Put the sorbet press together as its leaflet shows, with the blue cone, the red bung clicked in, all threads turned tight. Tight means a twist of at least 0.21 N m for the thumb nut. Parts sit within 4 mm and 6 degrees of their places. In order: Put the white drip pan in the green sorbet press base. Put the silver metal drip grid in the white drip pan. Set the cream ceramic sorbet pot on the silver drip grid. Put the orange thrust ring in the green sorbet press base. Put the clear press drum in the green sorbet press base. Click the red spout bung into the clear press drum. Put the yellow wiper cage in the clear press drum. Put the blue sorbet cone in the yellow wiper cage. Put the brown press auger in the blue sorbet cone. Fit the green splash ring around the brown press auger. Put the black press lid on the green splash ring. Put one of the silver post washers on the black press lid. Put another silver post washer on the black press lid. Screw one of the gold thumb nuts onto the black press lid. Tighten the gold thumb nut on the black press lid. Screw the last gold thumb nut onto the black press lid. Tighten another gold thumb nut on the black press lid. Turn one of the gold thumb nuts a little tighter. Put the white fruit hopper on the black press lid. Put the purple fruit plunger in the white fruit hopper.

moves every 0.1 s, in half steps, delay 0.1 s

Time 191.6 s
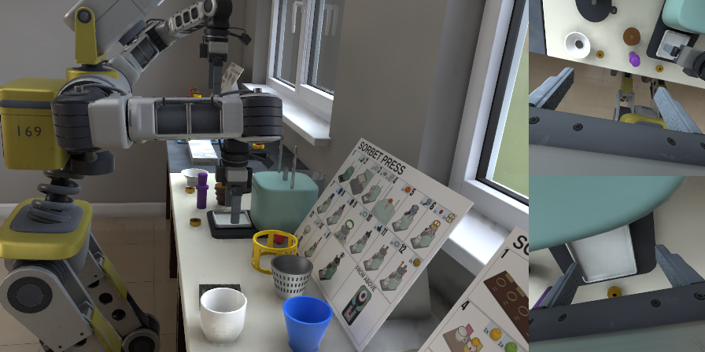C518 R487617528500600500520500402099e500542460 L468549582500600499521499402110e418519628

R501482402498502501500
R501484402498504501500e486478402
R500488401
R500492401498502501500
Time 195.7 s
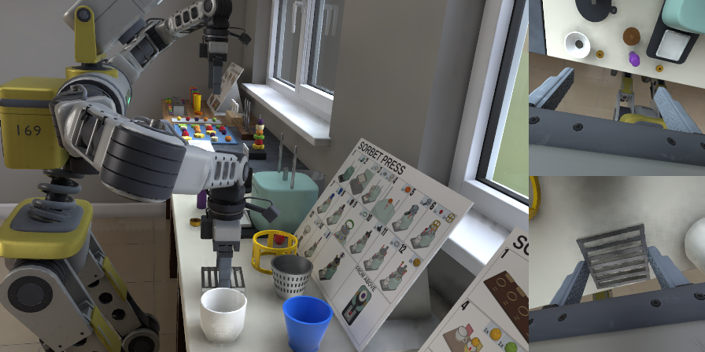C518 R488619458500600500514500401080e469544391 L468549582500600499521499402110e418519628

R498466593501498502500
R496470595501498502500
R497476596500496500500
R499482598e554480601
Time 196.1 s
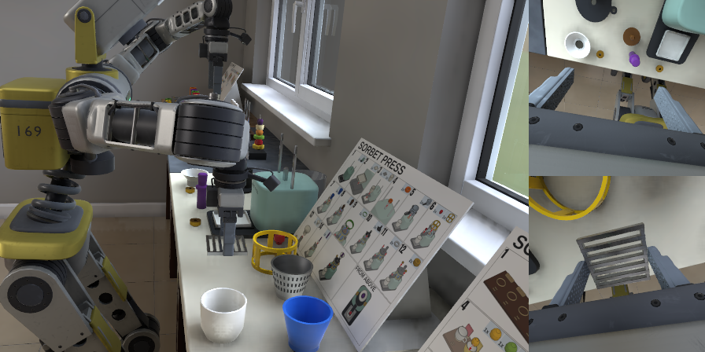C518 R488612478500600500515500401080e486538409 L468549582500600499521499402110e418519628

R500488599503498500500e543482597
R500494599503498500500
R499504598500496500500
R499510598
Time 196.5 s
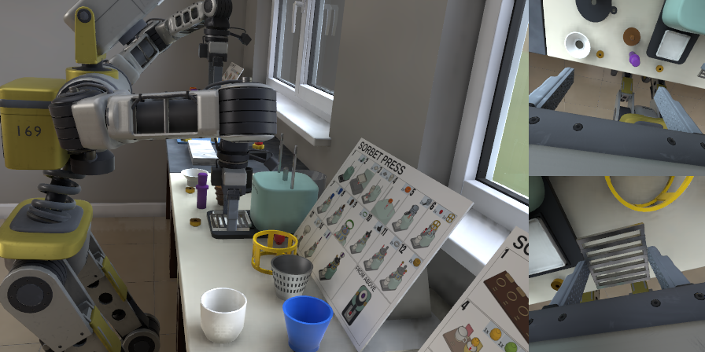C518 R488609501499600500517500402080e497535432 L468549582500600499521499402110e418519628

R499514598502498499500
R499518598
R499518595502498499500
R501518585502496499500
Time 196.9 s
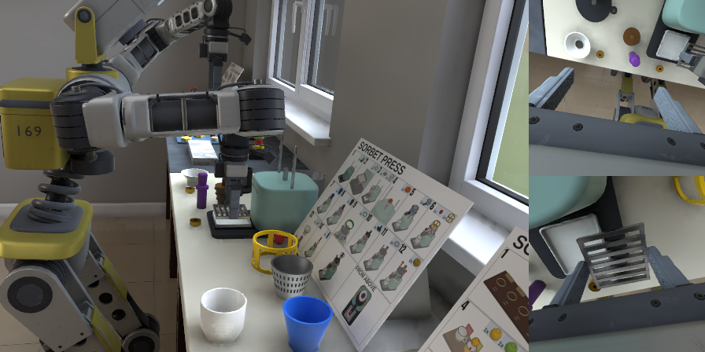C518 R487612523500600499519499402080e500539454 L468549582500600499521499402110e418519628

R502522556
R502522524
R502514506
R501504502
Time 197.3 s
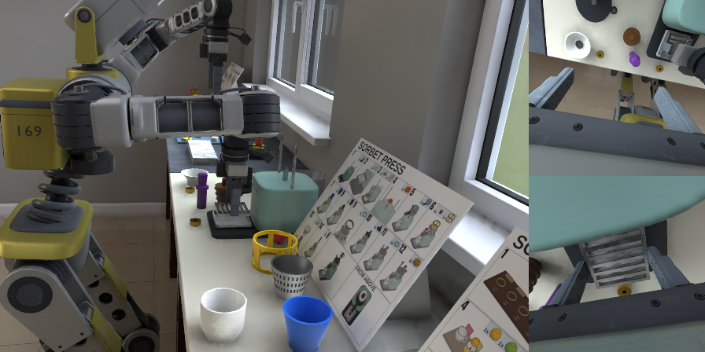C518 R487617536500600500521500402080e499543467 L468549582500600499521499402110e418519628

hold
hold
hold
R502508499
R503518497
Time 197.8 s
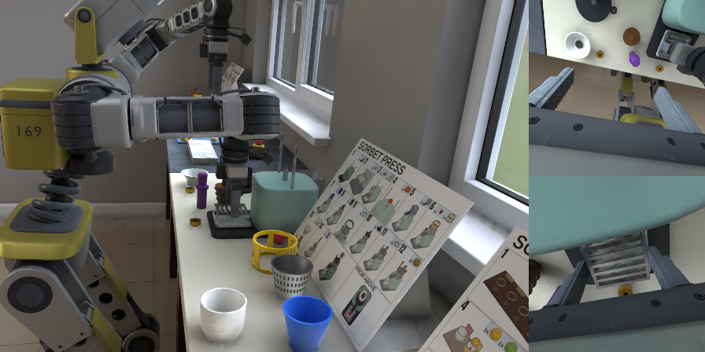C518 R487617536500600500521500402080e499543467 L468549582500600499521499402110e418519628

R502520499
R499518498
R499510498
hold
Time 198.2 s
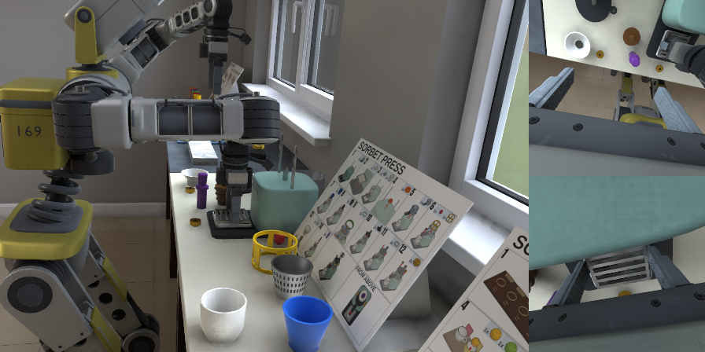C518 R487621536500600500521500402080e499546468 L468549582500600499521499402110e418519628

hold
R500500500501500502512
hold
hold
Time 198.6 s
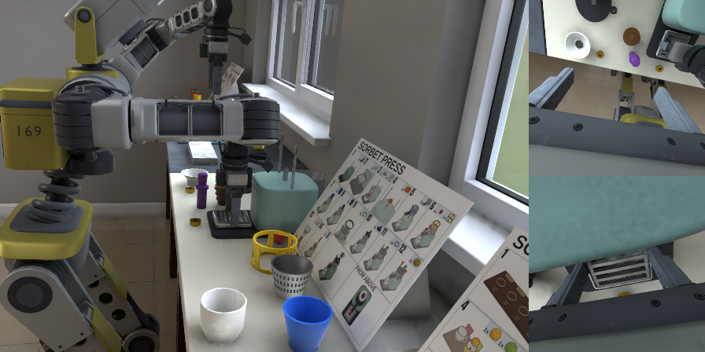C518 R488622536500600500521500402092e499546467 L468549582500600499521499402110e418519628

hold
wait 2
R500486497
R500474487500502500508e501474489
R501476455500506500500e505470459
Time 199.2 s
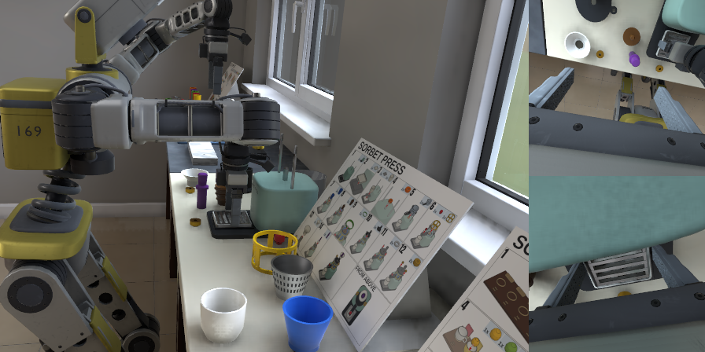C518 R487621535499600500521501402092e499545467 L468549582500600499521499402110e418519628

R504486421500510500500e508482428
R504488405500512500500
R503488401500512500500
R503488401498514501500
